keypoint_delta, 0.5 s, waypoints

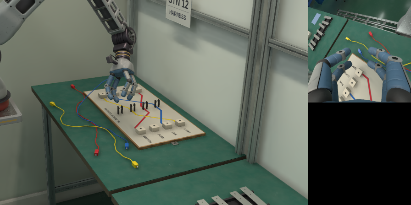R -104 645 1565, -1 72 -69, -83 38 41, 39, tips 18 -28 147, 18 28 147, -18 27 146, -18 -28 147. Base. Camera 817, 1 39 92, 100 -4 0

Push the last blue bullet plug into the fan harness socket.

R515588423527493505516457453t500500500i500500500m500500500r500500500
